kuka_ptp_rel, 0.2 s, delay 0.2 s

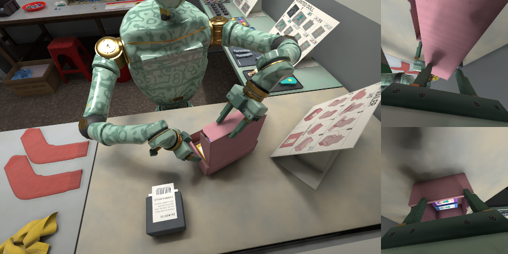R joints 75 30 -58 96 119 -102 -9, 522 -59 86, -7 51 -86, -99 -14 -1, 89. L joints 106 30 -75 86 133 -90 0, 575 43 244, 8 -57 -82, 99 12 1, 58. Torso joints 228. Base. Camera 848 -168 681, -58 19 -79, 36 93 -3

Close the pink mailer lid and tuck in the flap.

R: PTP_REL {A1 -0.19, A2 -0.06, A3 0.01, A4 -0.22, A5 -0.18, A6 0.11, A7 -0.29}
R: GRIP(90.0)
L: PTP_REL {A1 -1.61, A2 3.81, A3 -0.40, A4 12.00, A5 -10.45, A6 5.86, A7 3.71}
L: GRIP(57.7)
